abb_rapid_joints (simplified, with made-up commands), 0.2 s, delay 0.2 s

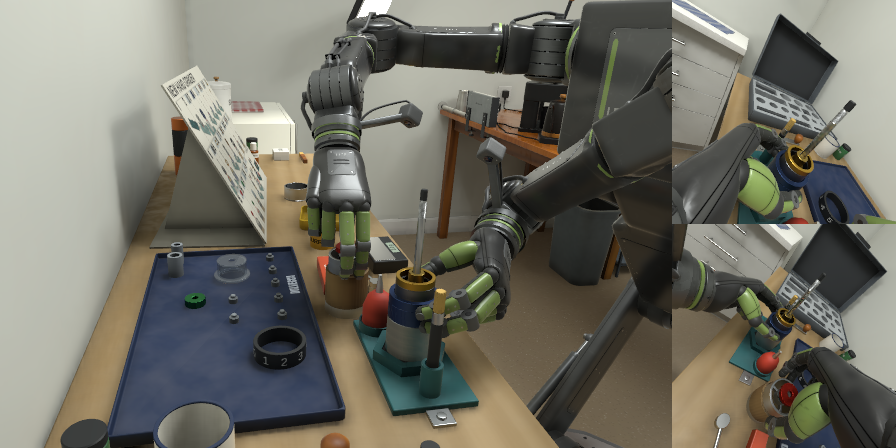R joints 91 42 -102 93 102 -43 -19, 521 -110 76, 0 0 -100, 44 90 0, 55, tips 15 13 125, 23 82 125, 6 82 125, -10 40 66, -22 39 59. L joints 90 -1 -127 102 31 -109 -143, 519 25 75, 90 -23 -37, -24 -97 1, 47, tips 15 -16 124, 24 -78 125, 6 -79 125, -10 -43 56, -22 -42 50. Torso joints 368. Base. Camera 859 405 350, -49 -80 -35, -86 51 3
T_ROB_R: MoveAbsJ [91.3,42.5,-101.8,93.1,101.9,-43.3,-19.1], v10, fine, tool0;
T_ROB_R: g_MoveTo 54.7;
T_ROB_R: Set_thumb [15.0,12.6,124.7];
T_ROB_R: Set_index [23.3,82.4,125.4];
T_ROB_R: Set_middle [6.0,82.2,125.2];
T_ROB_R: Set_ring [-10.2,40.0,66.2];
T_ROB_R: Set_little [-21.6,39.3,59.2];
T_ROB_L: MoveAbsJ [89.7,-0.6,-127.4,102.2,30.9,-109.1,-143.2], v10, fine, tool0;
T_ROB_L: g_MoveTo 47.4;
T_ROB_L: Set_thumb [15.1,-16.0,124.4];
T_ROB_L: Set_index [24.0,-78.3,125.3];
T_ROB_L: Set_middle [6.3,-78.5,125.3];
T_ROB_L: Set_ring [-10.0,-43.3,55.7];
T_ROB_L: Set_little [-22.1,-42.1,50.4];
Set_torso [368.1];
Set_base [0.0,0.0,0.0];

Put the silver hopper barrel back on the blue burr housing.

T_ROB_R: MoveAbsJ [91.4,42.5,-101.7,93.1,101.9,-43.4,-19.1], v10, fine, tool0;
T_ROB_R: g_MoveTo 33.0;
T_ROB_R: Set_thumb [14.9,23.7,124.2];
T_ROB_R: Set_index [23.3,70.2,125.4];
T_ROB_R: Set_middle [6.0,70.1,125.2];
T_ROB_R: Set_ring [-10.2,40.1,66.6];
T_ROB_R: Set_little [-21.0,39.6,58.3];
T_ROB_L: MoveAbsJ [89.6,-0.6,-127.4,102.2,30.8,-109.1,-143.2], v10, fine, tool0;
T_ROB_L: g_MoveTo 32.6;
T_ROB_L: Set_thumb [17.7,-48.0,116.4];
T_ROB_L: Set_index [22.7,-61.8,122.3];
T_ROB_L: Set_middle [6.3,-63.5,121.9];
T_ROB_L: Set_ring [-10.3,-42.8,55.3];
T_ROB_L: Set_little [-21.6,-41.6,50.8];
